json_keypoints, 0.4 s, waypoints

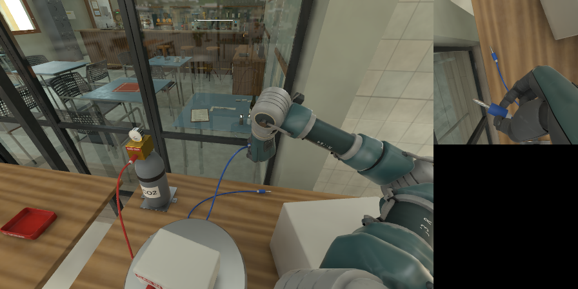R 385 -491 311, 78 -32 -53, -58 -8 -81, 4, tips 16 34 124, 16 60 125, 6 45 63, -10 43 56, -22 42 51. Base. Head -44 36. Camera 114 -67 667, 58 -56 -59, -70 -72 0
{"arm": {"points": [291.3, -452.1, 375.2, 392.1, -490.0, 320.9, 378.3, -491.9, 301.8], "thumb": [15.6, 34.1, 124.4], "index": [16.3, 60.5, 125.4], "middle": [6.2, 44.9, 62.8], "ring": [-10.0, 42.9, 56.0], "little": [-21.8, 41.6, 51.1]}, "base": [0.0, 0.0, 0.000], "head": [-0.770, 0.623]}

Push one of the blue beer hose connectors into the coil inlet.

{"arm": {"points": [293.0, -453.7, 373.9, 392.7, -491.7, 318.2, 381.1, -493.3, 302.0], "thumb": [18.0, 46.3, 120.9], "index": [17.7, 48.6, 121.0], "middle": [6.2, 44.9, 62.7], "ring": [-10.1, 43.2, 55.8], "little": [-21.4, 41.6, 51.1]}, "base": [-9.8, 9.6, -0.008]}
